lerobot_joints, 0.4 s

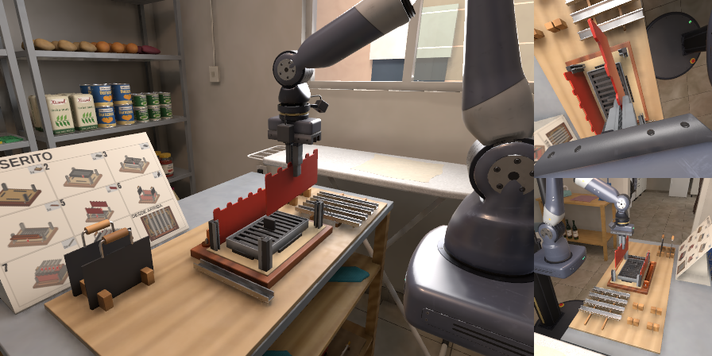R joints -8 22 96 -4 61 -80, 451 42 208, 1 -5 -100, -100 0 -1, 3. Torso joints 535. Base. Camera 82 659 427, 56 -77 -31, -81 -58 -1
{"j1.pos": -7.8, "j2.pos": 22.4, "j3.pos": 96.2, "j4.pos": -3.6, "j5.pos": 61.3, "j6.pos": -80.4, "grip.pos": 3, "t1.pos": 535.3, "forward.pos": 0.0, "left.pos": 0.0, "turn_left.pos": 0.0}

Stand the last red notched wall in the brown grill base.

{"j1.pos": -13.5, "j2.pos": 20.5, "j3.pos": 100.7, "j4.pos": -3.8, "j5.pos": 59.6, "j6.pos": -74.6, "grip.pos": 0, "t1.pos": 535.4, "forward.pos": -0.1, "left.pos": -0.1, "turn_left.pos": 0.0}
